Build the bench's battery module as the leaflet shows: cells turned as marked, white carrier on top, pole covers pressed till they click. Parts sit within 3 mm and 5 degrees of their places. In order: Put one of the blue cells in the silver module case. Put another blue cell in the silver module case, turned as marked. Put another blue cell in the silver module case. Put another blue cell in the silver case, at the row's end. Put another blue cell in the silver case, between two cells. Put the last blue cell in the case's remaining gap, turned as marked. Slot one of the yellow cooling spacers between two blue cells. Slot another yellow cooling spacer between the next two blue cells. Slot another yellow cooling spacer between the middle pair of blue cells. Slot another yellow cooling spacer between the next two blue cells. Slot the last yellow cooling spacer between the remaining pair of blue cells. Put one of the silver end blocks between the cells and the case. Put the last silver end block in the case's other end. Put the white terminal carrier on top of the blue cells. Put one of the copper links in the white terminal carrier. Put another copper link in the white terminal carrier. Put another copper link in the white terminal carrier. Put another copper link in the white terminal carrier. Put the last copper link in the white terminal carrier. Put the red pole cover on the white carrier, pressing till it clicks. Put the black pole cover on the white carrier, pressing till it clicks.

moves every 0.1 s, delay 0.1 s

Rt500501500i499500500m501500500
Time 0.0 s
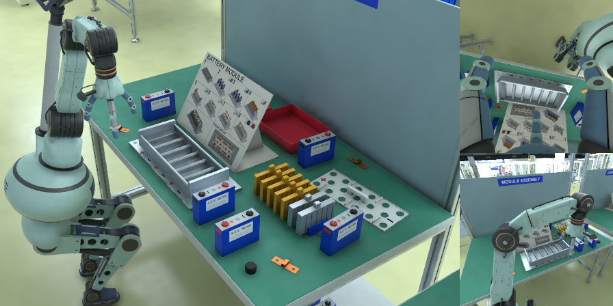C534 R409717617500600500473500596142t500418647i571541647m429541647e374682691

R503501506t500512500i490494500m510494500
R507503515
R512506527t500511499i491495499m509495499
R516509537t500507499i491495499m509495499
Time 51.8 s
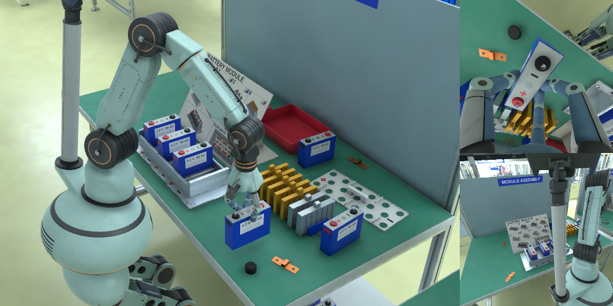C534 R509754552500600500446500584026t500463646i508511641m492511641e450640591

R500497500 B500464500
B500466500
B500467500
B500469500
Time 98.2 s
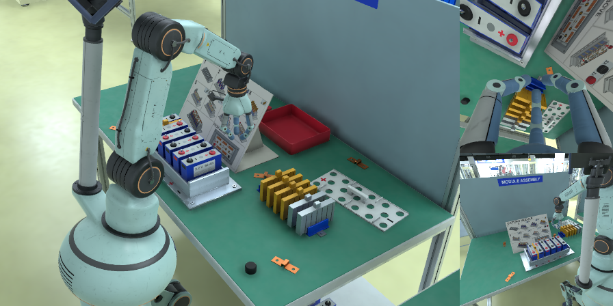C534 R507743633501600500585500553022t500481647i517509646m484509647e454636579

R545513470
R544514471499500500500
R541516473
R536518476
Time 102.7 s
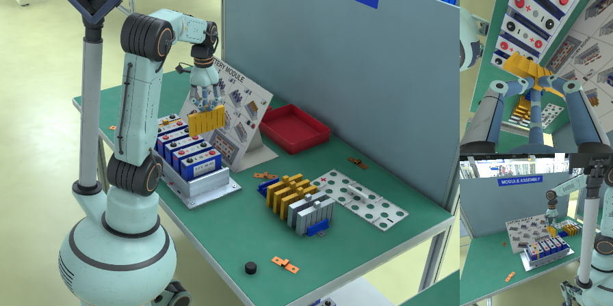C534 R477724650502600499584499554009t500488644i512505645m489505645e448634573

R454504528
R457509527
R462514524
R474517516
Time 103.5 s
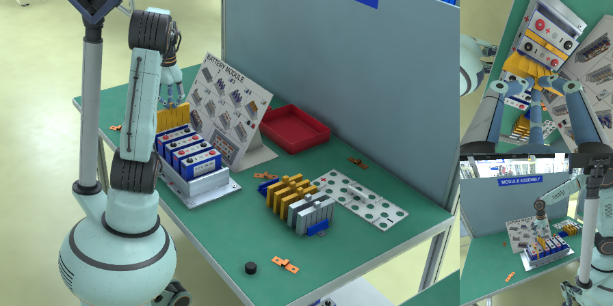C534 R450732667502600499584499554009t500488644i512506645m489505645e448637587

R500500500
hold
R498501499501500498500
R497505499502500495500
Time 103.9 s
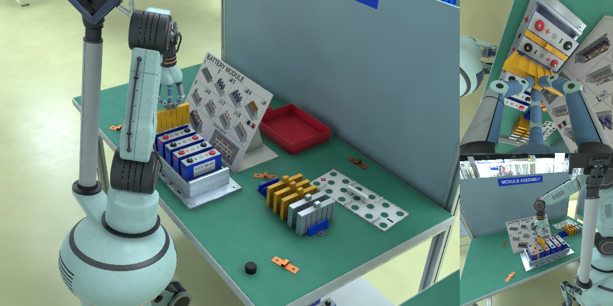C534 R450732667502600500584499554009t500488644i512506645m489505645e448637587

R496513498502500494500
R497520499503500495500
R499526499502500497500
R499529499
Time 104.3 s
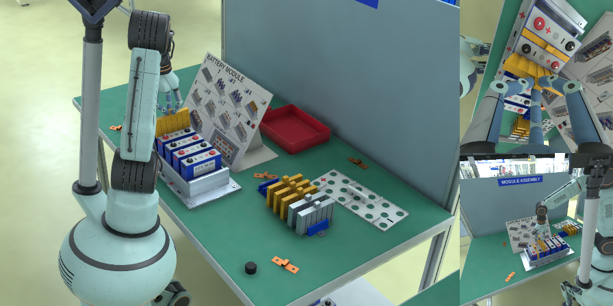C534 R449739666510599503584490554009t500488644i512506645m489505645e447637587

R500527500
R499523500i486496493m514495492
R497516498
R496510497
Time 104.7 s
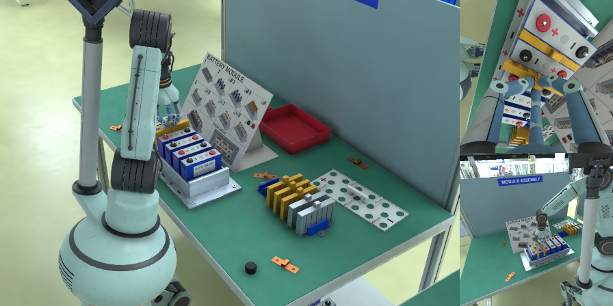C534 R448750666510599503584490554009t500488644i512506645m489505645e447638593

R499508498500500501500
R502507501499500502500
R505507504497500504500
R507506504496500506500
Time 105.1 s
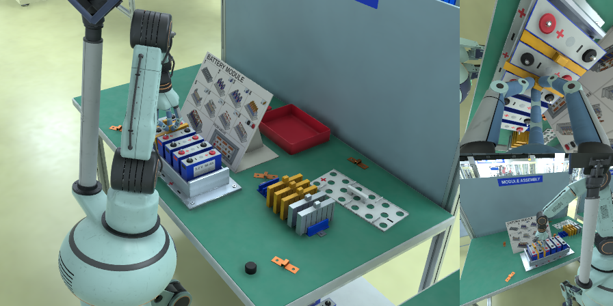C534 R448754666508600502584492554009t500488644i512506645m489505645e447639595

R505503503
hold
R499500500500500500500
hold
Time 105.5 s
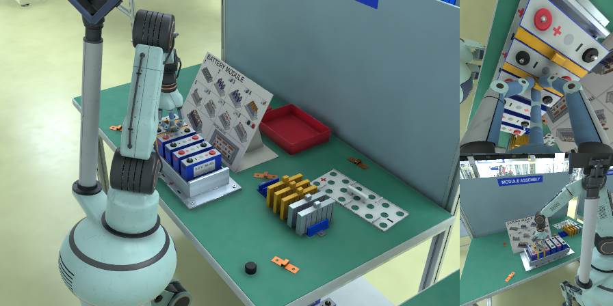C534 R450755667503600499584498554009t500488644i512506645m489505645e449640598

R500500500t500505498i489496495m511496494
Rt500502499i496499498m504499498
Rt500499500i501501500m499501500
Rt500497500i503502500m497502500
Rt500495500i504502500m496502500
Rt500492501i506504501m493505501
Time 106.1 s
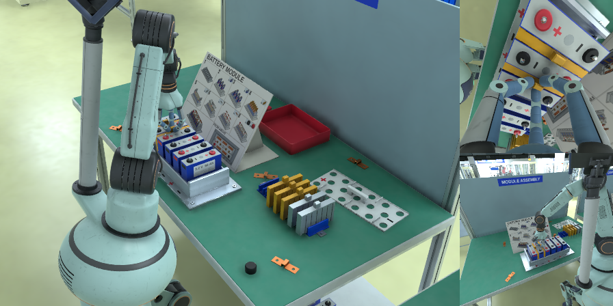C534 R449755667503600499584498554013t500487644i514507645m487506645e449640598

hold
Rt500495502
hold
Rt500498501
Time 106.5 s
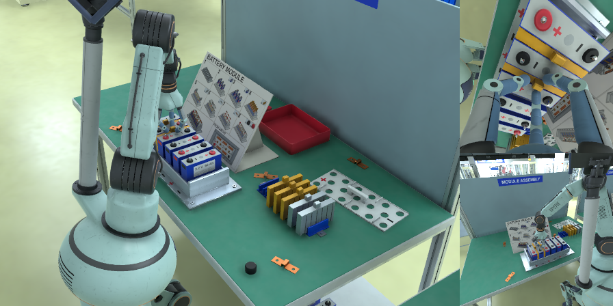C534 R450755667503600499584498554028t500478646i519510646m481511646e449640598

Ri501501501
R500499500
R500497500t500504500i497499500m503498500
R501489499t500504499i496498499m504498499
R503481498t500508497i490494495m510495496
R510475493t500502499i497498499m502499499
